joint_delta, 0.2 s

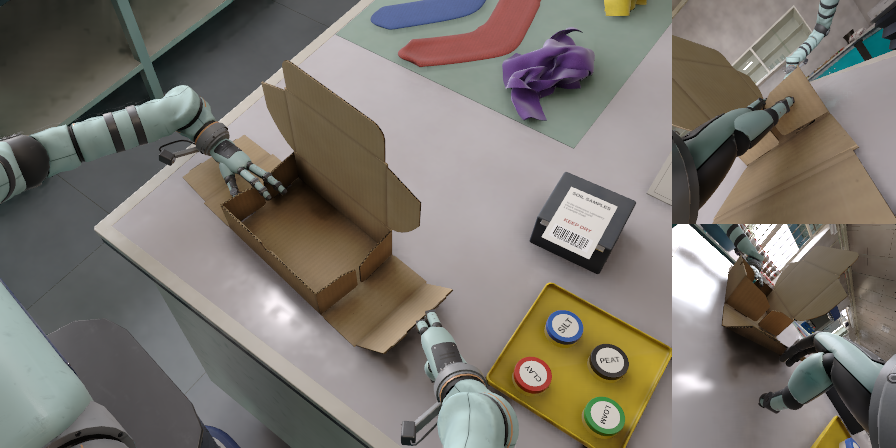R joints 22 70 -29 106 119 -37 -39, 472 -258 35, 21 31 -93, 54 75 38, 51, tips 13 7 104, 17 69 105, 3 72 105. L joints 37 43 -30 73 144 -81 -54, 491 167 -2, -7 -54 -84, -17 84 -52, 37, tips 59 -74 72, 31 -120 80, 4 -129 85. Torso joints 250. Base. Camera 140 -480 924, 37 44 -82, 71 -70 -6

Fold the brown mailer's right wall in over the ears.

R503477520500558483446502t500500500i501503500m500501500 L502499495498494501504499t500500501i501500500m497502503 B500500500
